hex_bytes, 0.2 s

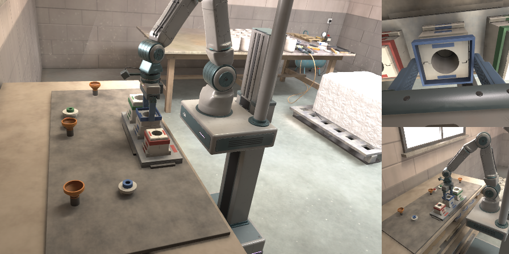R -104 493 1059, 0 100 0, -34 0 94, 85. Base. Camera 614, 5 45 89, 99 -10 0

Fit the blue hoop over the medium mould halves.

7FF80085E80080080041C800800800
